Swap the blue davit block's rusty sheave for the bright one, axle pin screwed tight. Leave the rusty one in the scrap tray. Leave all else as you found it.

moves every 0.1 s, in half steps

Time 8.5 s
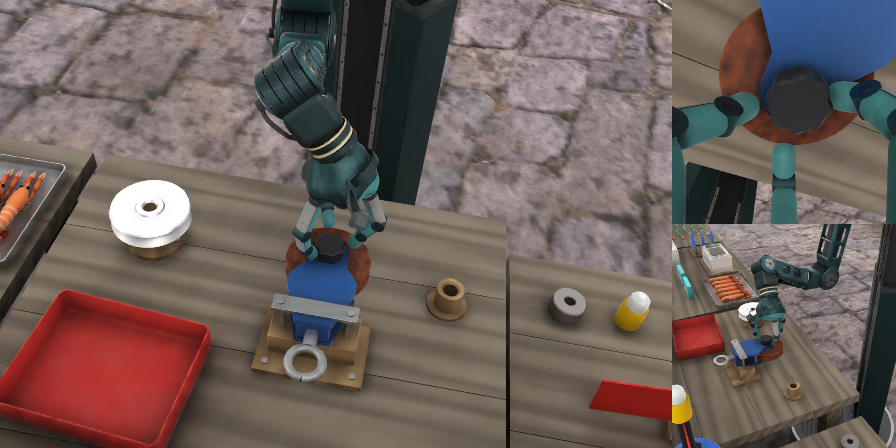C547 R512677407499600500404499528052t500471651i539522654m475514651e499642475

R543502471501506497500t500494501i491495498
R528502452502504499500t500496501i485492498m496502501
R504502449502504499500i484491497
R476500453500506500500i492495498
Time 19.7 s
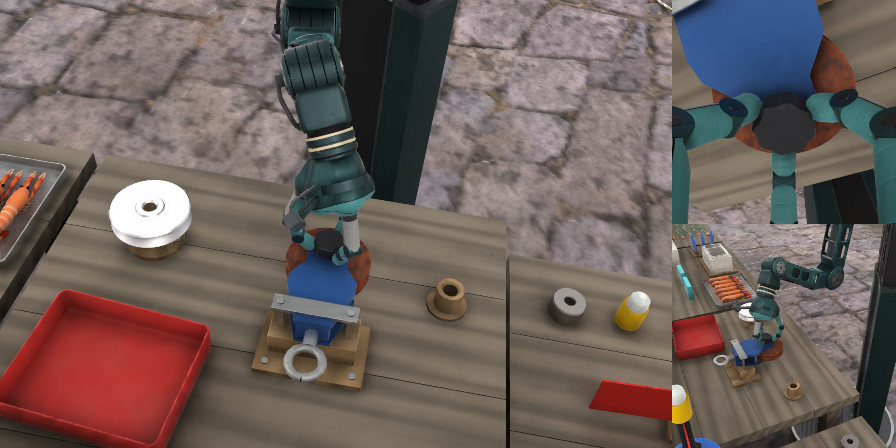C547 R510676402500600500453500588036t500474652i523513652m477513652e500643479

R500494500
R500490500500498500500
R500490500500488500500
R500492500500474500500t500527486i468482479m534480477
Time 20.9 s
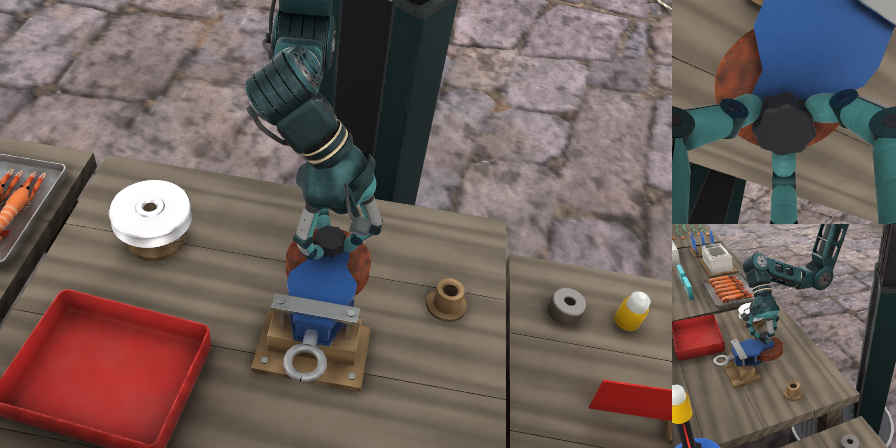C547 R510675402500600500402500521035t500475652i522513651m477513652e498640468

Rt500523489i473484484m530483482
R500498500
R500486500500506500500
R500470500500516500500
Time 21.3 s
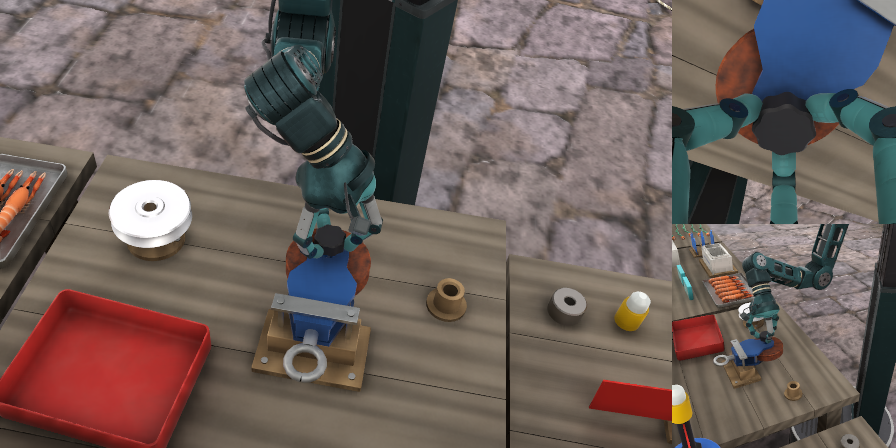C547 R510674402500600500403500522036t500474652i522513651m477513652e498640467

R498450501500532500500
R501436502500542500500t500525488i471483482m531481480
R510436501498532501500t500528486i467481479m535479476
R525444498500516500500t500531483i464480475m538478472
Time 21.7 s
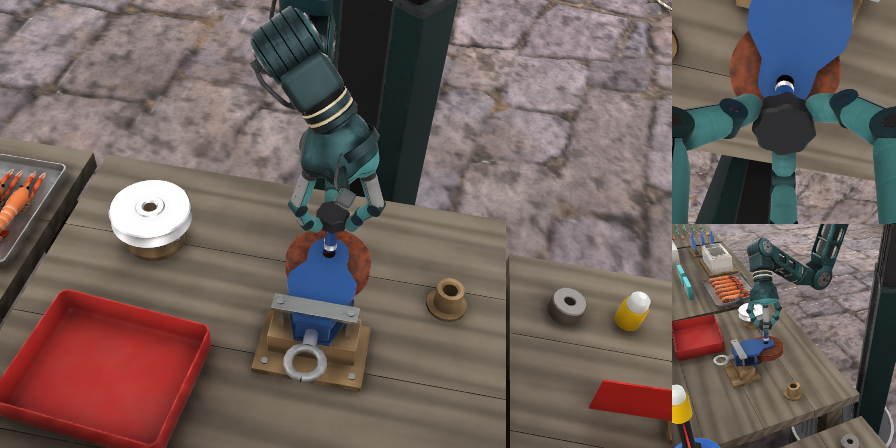C547 R511661402500600500411500546035t500474652i522513651m477513652e498639466

R557472495t500532482i463479473m539477470
R589502496500500500500m539477470
R603518496m539477470
R605520495
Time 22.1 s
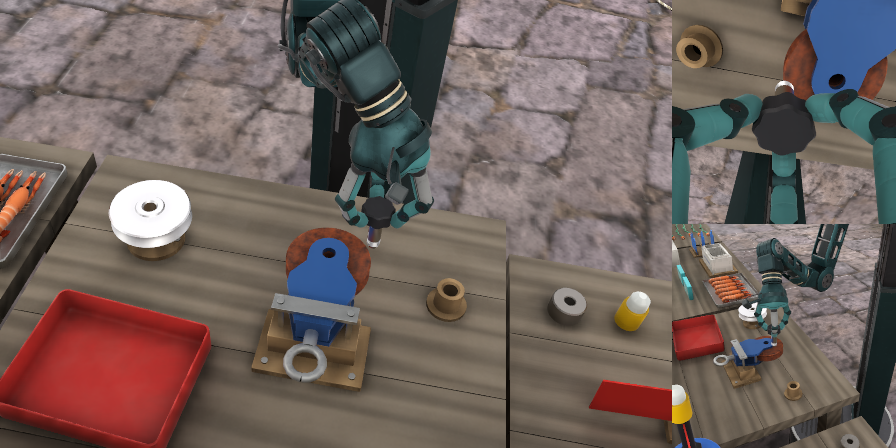C547 R528660401500600500412500548035t500475652i522513651m477513652e504639464

R602520494
R599524494
R589538496
R571550498
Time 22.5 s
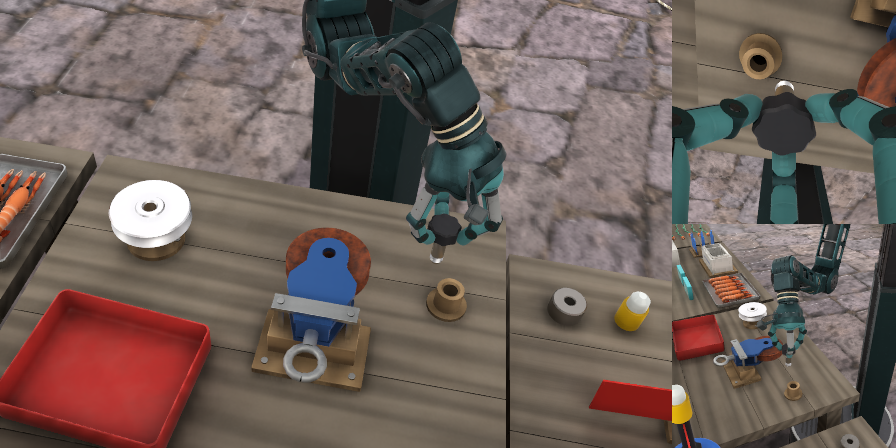C547 R550666400500600500412499547035t500475652i522513651m477513652e512638463

R542552498
R516544499
R502526499
hold
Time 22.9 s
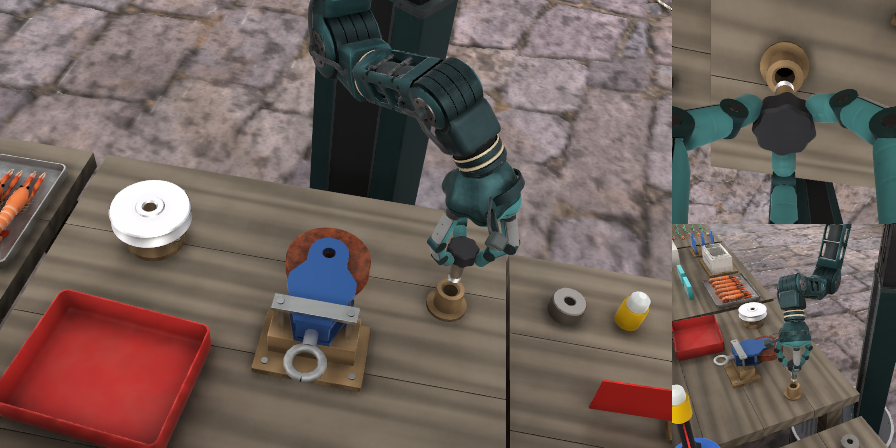C547 R556675400500600500412500547035t500475652i522513651m477513652e513638465

hold
hold
R499512498
R498524497
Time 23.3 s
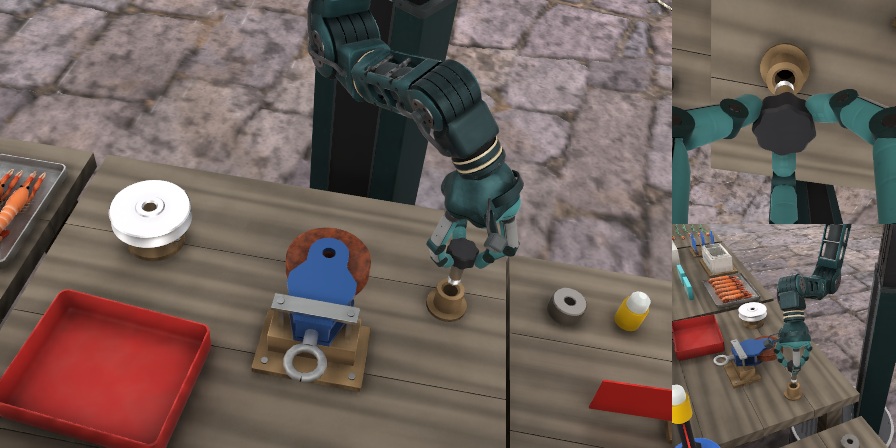C547 R556676400500600500412500547035t500475652i522513651m477513652e513638465

R499532498
R497536499
R498540501
R500536500
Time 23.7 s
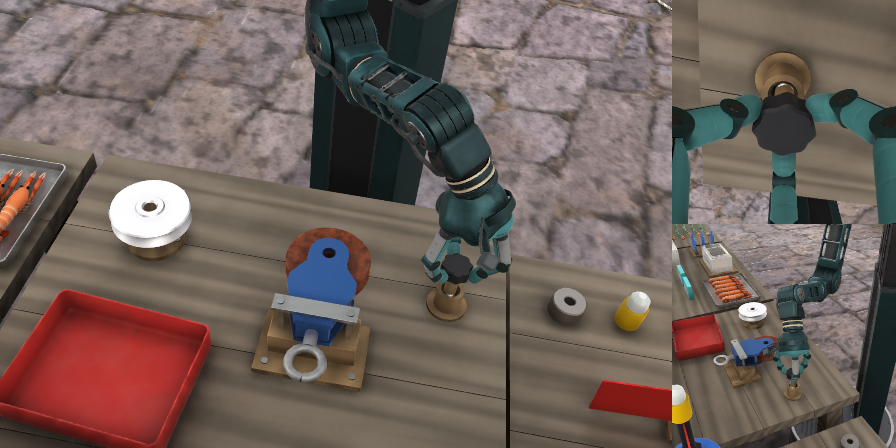C547 R555684399500600500412500547035t500475652i522513651m477513652e512639467

R500520500
R500506500
hold
hold
R500496500t500525488i470483482m531481480
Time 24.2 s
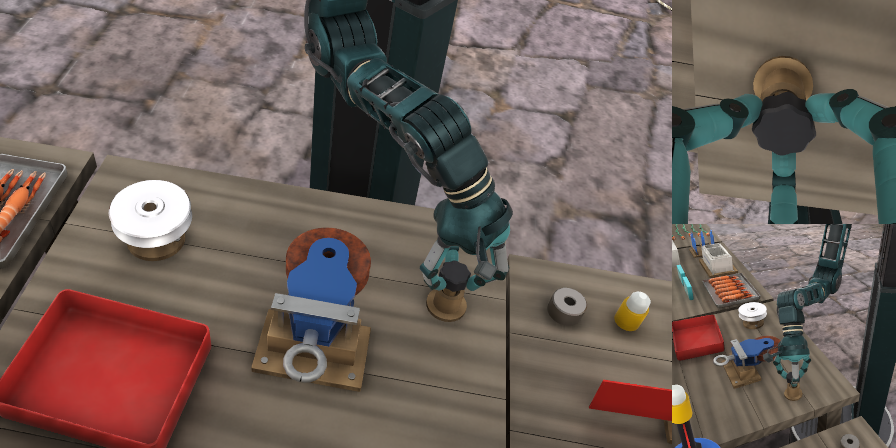C547 R555687399500600500412500547035t500475652i522513651m477513652e512639467

R500494500t500509497i489494496m512493495
R500492500t500499500i500500501m500500501
R498490501t500499500i501500500m499500500
R494472502496500498500t500499499i501501499m499501499
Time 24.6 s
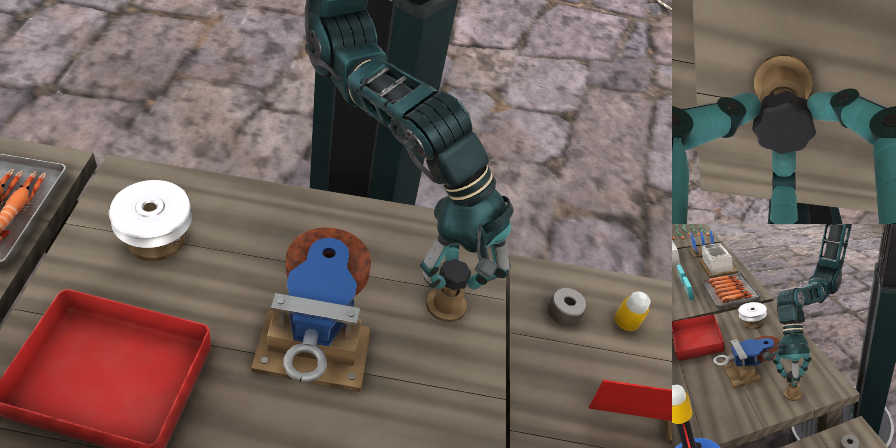C547 R555686399500600500412500547040t500472652i524514653m475514653e512639467

R487454502488500493500t500498499i501501499m499501499
R474448505474502486500t500495500i505503500m495503500
R461448507462506480500t500489501i510506501m490506500
R446454509456508477500t500484501i514508501m486508500
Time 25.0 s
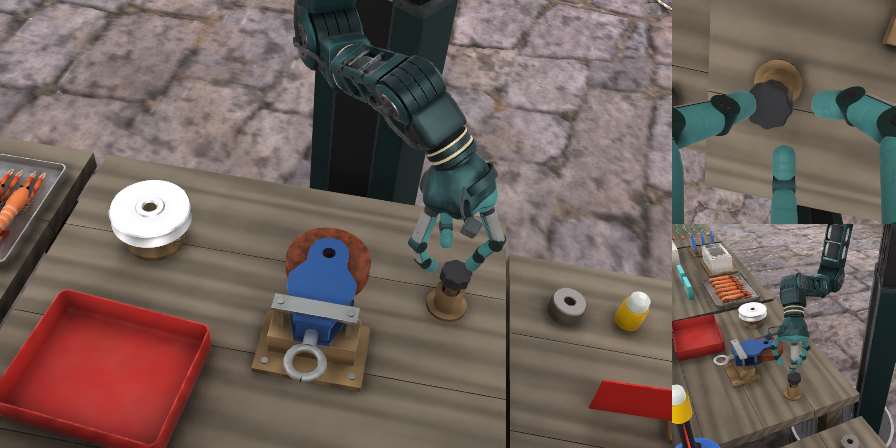C547 R550675400510598482414518548049t500467652i528516652m471517653e506642477

R432462510455508480500t500482501i516509501m484509500
R408472511464512490500t500481500i517510500m484509500
R392480507477516498500t500482500i517510500m484509500
R394496503504516509500t500482500i517510500m484509500
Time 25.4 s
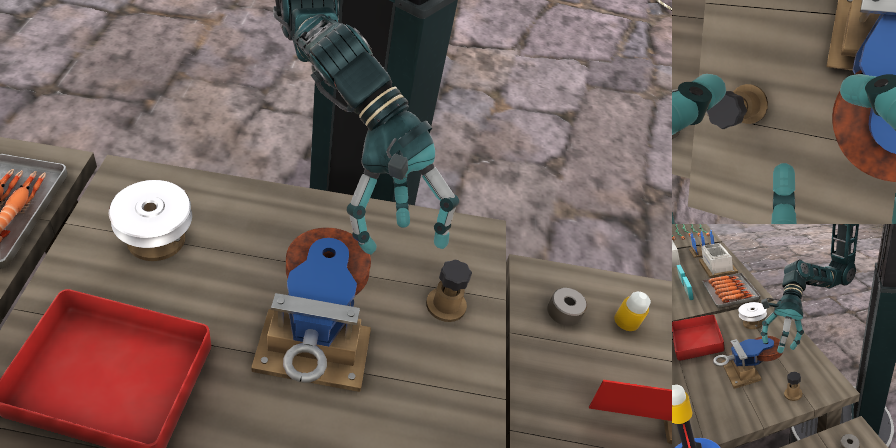C547 R531668401516588456421538547094t500444653i548528653m453527653e499643497

R405512501530514516500t500482500i517510500m484509500
R424524498546512515500t500485499i513508499m486508499
R443532497550508514500
R460538498545506510500t500496500
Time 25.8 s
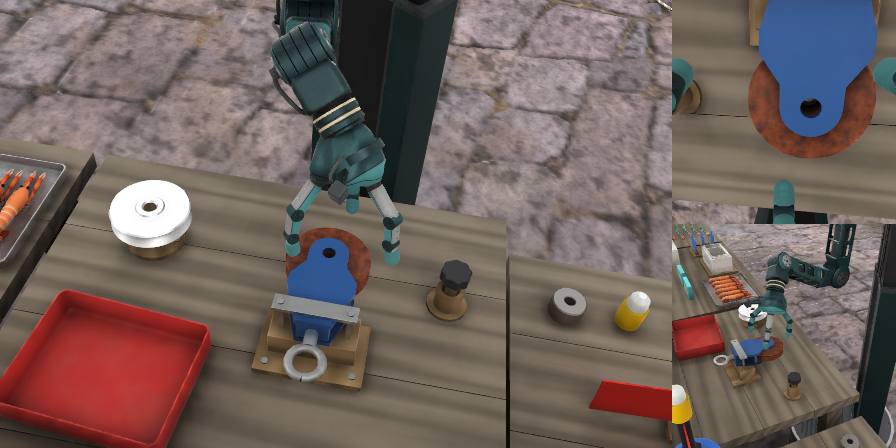C547 R514673402504598482422514561133t500425652i565537653m436537652e500643484

R473546499536506507500
R486546500522504504500m499500500
R496542501
R500538500
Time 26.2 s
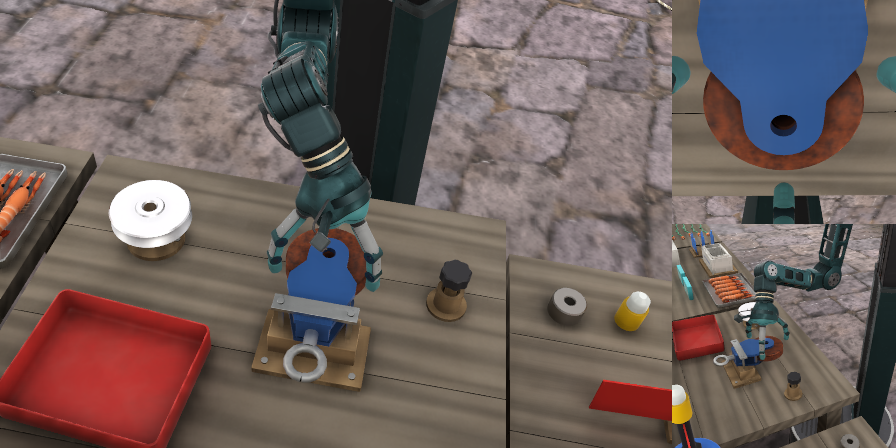C547 R510682402500600500424500565136t500423653i566538652m434538652e499642477

R500532500
R500518500
R500506500
R500500500500500500500
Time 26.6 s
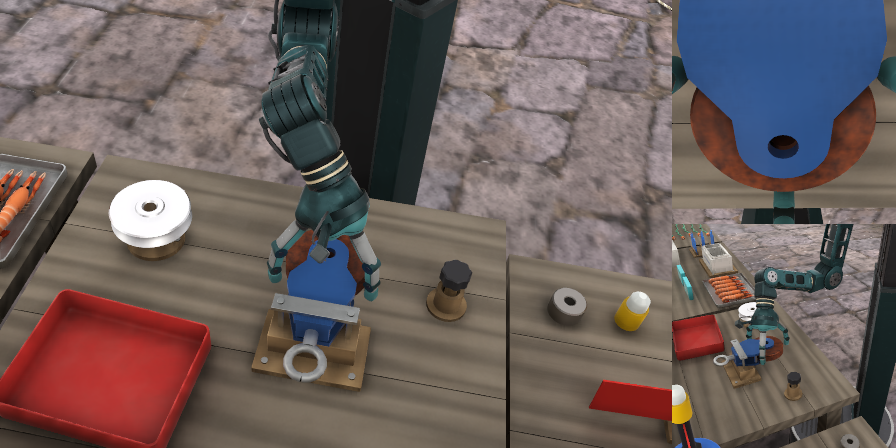C547 R510687402500600500424500565136t500423653i566538652m434538652e499642478

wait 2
Rt500503499i497498500m503498500
Rt500509499i492495500m508495500
Rt500512500i489494500m511493500
Rt500510500i489494500m511494500
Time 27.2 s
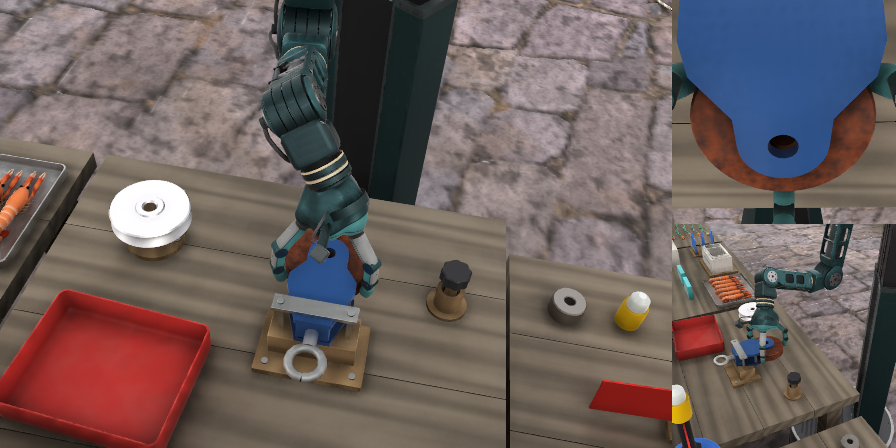C547 R510687402500600500424500565116t500433652i557533652m443533652e499642478

Rt500506500i489494500m511493500
Rt500504500i489494500m511493500
Rt500499502i492495501m509495501
Rt500515502i475485498m526485498
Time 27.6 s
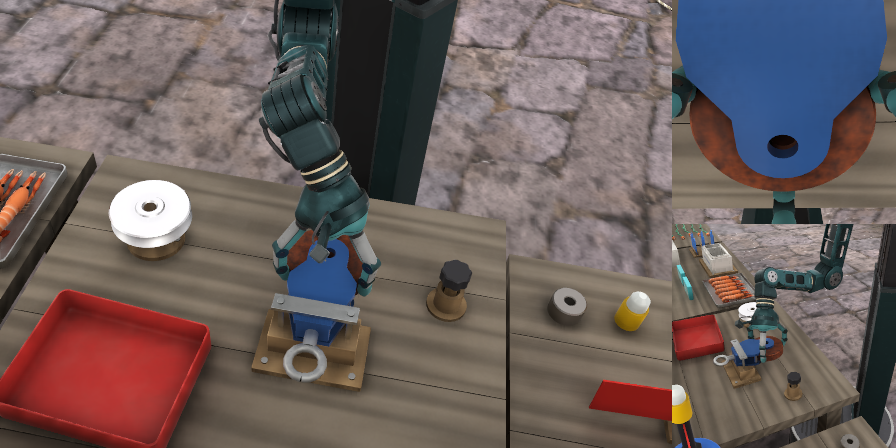C547 R510687402500600500424500565108t500434653i552530652m447530652e499642479

Rt500532498i459476490m542475490
Rt500537495i455473486m546473486
R502498503t500536496m545473487
R503496515i457474487m544473487
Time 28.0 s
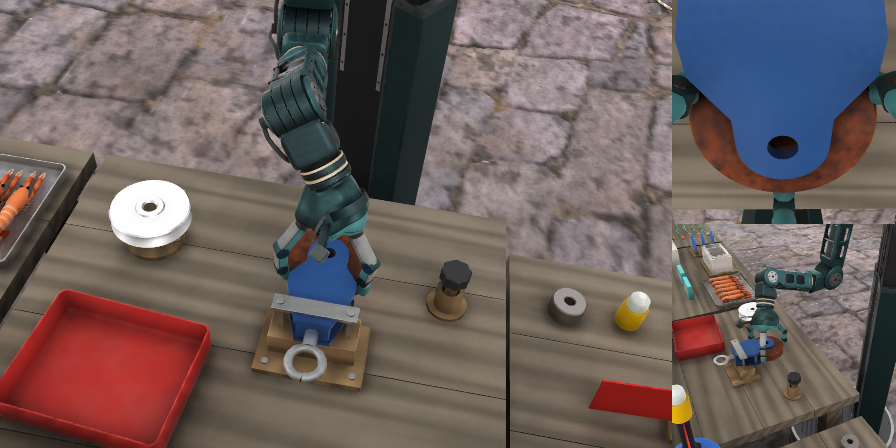C547 R510687403500600499424500565103t500436653i550529652m450529652e499643479

R507496532t500534496i457474487m544473487
R510496551i457474487m543473487
R512496569i457474487m543473487
R514494582t500534497i458473488m543473488
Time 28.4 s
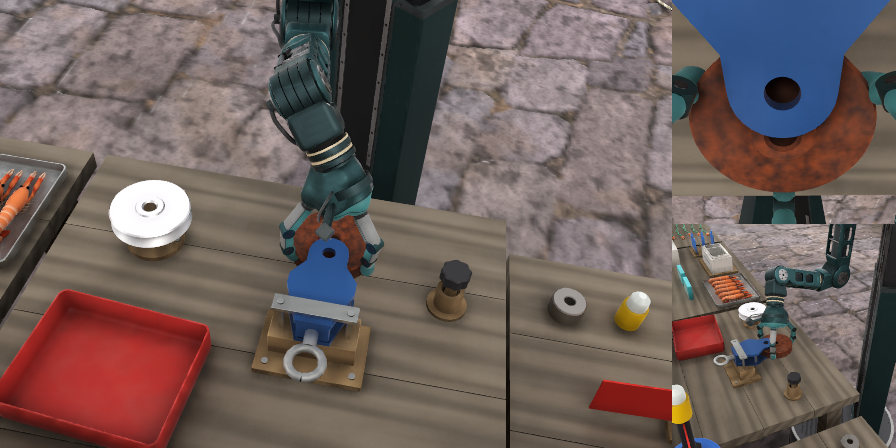C547 R512687413500600499424500565103t500436653i549529652m450529652e500643488

R512494586i458473488m543473488
R498484576500504500500i458473488m543472488
R475474560500510500500i458473488m543472488
R440460528500520500500i458473488m543472488
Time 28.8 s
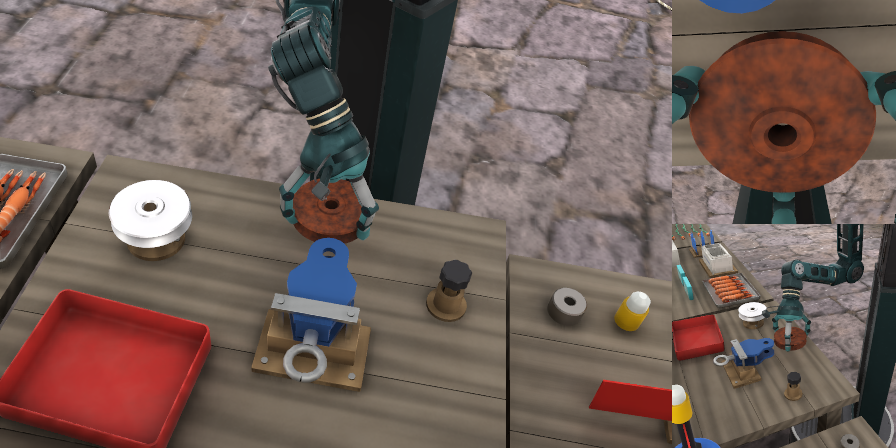C547 R509685429500600500427500569103t500436653i549528652m450529652e500643504

R412452498500528500500i459472488m542471488
R404444468500532500500i459472488m542471488
R408454449501534502500i459472488m542471488
R416472429501532502500i459472488m542471488
